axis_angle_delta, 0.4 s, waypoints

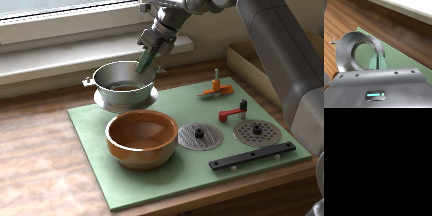R 782 -230 900, 33 36 -87, 17 -93 -32, 4. Camera -139 662 1571, 58 -62 -53, -73 -68 -1

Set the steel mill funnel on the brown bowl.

position: -4.1 2.5 6.5; rotation: 0.28 -0.02 -0.96 1.9; gripper: 0.0
